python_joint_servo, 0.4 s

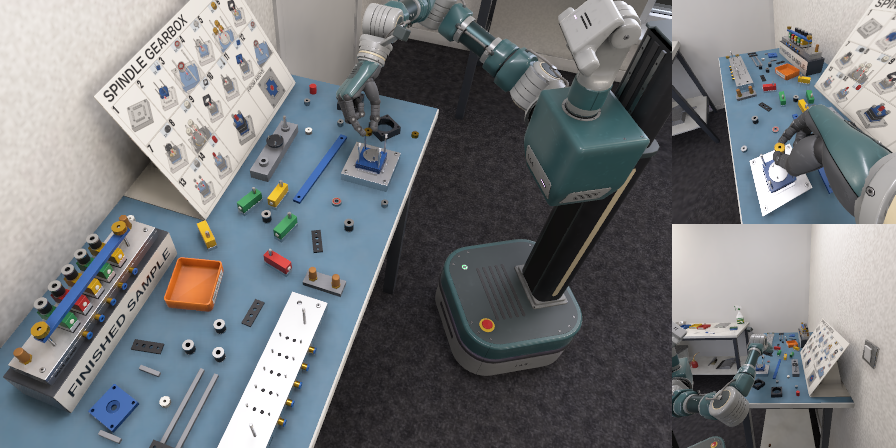R joints 114 53 -86 103 -68 59 -132, 516 -42 130, -18 55 -81, 95 32 0, 4, tips 15 32 124, 16 59 125, 6 44 69, -10 41 62, -21 40 56. Torso joints 440. Base. Camera 734 801 915, -11 -60 -79, -98 17 0
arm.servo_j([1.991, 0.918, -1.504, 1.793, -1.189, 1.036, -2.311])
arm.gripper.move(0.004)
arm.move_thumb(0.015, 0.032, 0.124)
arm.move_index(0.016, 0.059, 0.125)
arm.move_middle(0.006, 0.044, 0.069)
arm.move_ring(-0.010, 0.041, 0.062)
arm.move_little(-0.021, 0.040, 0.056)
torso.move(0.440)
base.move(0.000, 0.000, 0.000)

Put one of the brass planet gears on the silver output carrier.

arm.servo_j([1.973, 0.955, -1.500, 1.813, -1.183, 1.040, -2.333])
arm.gripper.move(0.000)
arm.move_thumb(0.015, 0.039, 0.122)
arm.move_index(0.017, 0.052, 0.124)
arm.move_middle(0.006, 0.044, 0.064)
arm.move_ring(-0.010, 0.043, 0.057)
arm.move_little(-0.022, 0.042, 0.052)
